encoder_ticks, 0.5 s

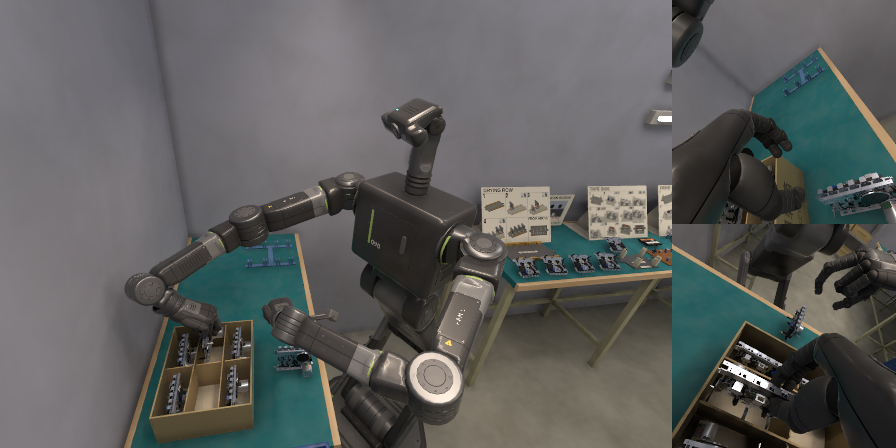R joints 78 18 -84 31 105 -112 -129, 510 -235 945, -7 -11 -99, -84 54 0, 9, tips 15 34 124, 24 57 126, 6 58 125, -10 43 56, -22 42 51. L joints 73 21 -90 95 114 -47 -55, 344 -101 974, -10 -25 -96, 35 90 -26, 42, tips 15 -18 124, 23 -76 125, 6 -76 125, -10 -40 66, -22 -39 59. Torso joints 373. Base. Camera 711 455 1686, -60 -63 -50, -75 66 8
2933,2252,1097,2399,3238,779,579,9,15,34,124,24,57,126,6,58,125,-10,43,56,-22,42,51,2884,2286,1028,3126,3346,1508,1427,42,15,-18,124,23,-76,125,6,-76,125,-10,-40,66,-22,-39,59,373,0,0,2048

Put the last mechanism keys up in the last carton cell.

2933,2253,1097,2400,3239,779,581,0,17,57,115,21,44,121,5,47,120,-10,43,56,-21,41,51,2807,2205,1023,2971,3388,1407,1216,43,15,-18,124,23,-76,125,6,-76,125,-10,-40,65,-21,-39,59,373,0,0,2048
